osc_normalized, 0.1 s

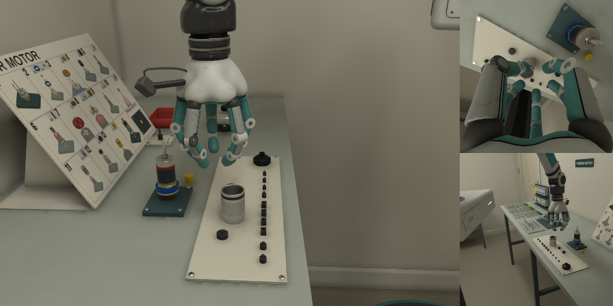R 443 386 970, 0 0 -100, -8 -100 0, 44, tips 0 -31 146, 28 -9 146, 18 24 146, -18 24 146, -28 -9 146. Camera 161 889 1212, 42 -82 -39, -90 -44 -3

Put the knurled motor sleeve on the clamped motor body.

[-0.030, 0.001, -0.019, -0.002, 0.000, 0.010, 0.40, 0.000, 0.000, 0.000, 0.000, 0.000, 0.000, 0.000, 0.000, 0.000, 0.000, 0.000, 0.000, 0.000, 0.000, 0.000]
